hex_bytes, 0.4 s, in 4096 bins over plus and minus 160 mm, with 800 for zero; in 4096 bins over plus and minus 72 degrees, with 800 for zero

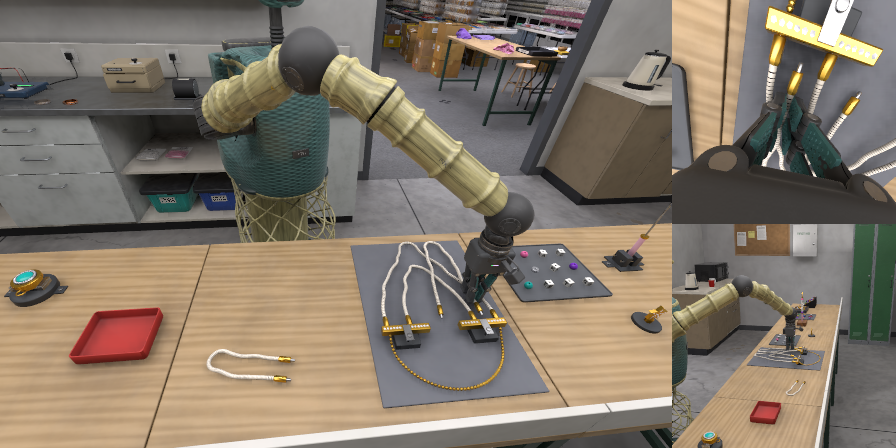R 344 586 503, -1 100 2, -100 -1 -9, 7. Base. Camera 625, 2 61 79, 100 -2 0

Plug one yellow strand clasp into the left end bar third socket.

8437F9806800800800FF8800800800
